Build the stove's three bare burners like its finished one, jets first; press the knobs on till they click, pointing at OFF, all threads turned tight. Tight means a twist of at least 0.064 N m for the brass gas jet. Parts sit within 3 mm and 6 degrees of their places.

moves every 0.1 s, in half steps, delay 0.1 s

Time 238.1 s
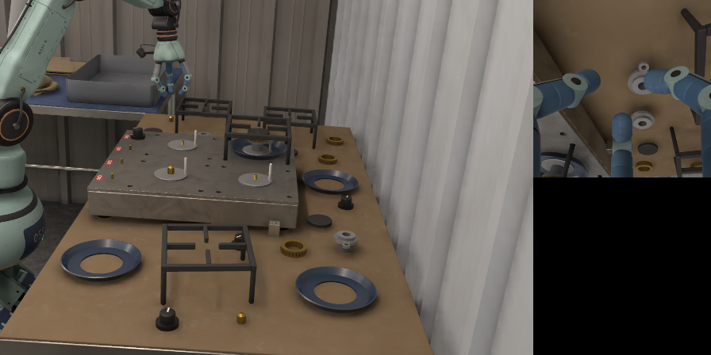C522 R438625718513599493565497576040t500472647i524514646m476514647e385542651

R482506630487414502500
R482522630486416504500
R482538630486418504500
R485556617487424502500
R487562593490438501500
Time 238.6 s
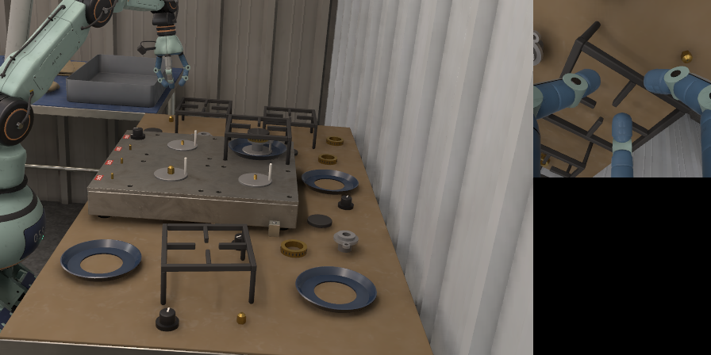C522 R433629754516598490490511599040t500472647i524514646m476514647e387564681

R494548561493460501500
R498528533497480501500
R499512513500492500500
hold
hold
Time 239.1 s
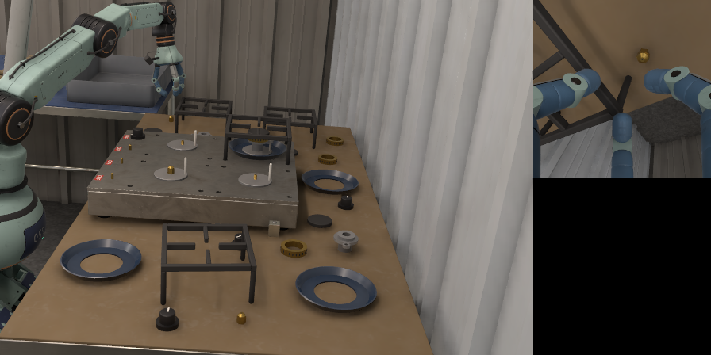C522 R431639769518598490458517589040t500472647i524514646m476514647e386584695

R500522500504506505500
R499546502507512508500
R500554504507512508500
R497552505509512509500
R498552503509512509500
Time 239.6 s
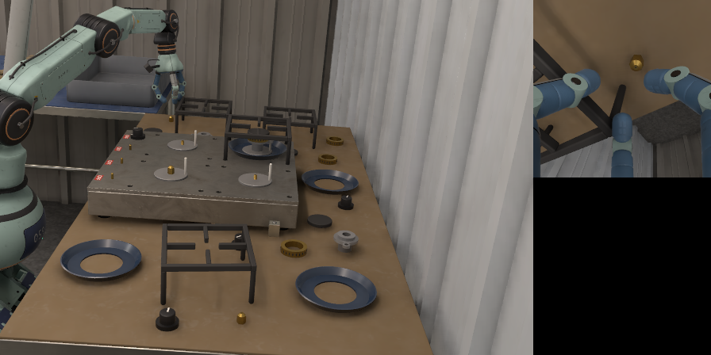C522 R431647769513599492463512592040t500472647i524514646m477514647e388584694

R501550503509512509500m499500500
R499546502505508507500
R499538502
R500528500
R501516498
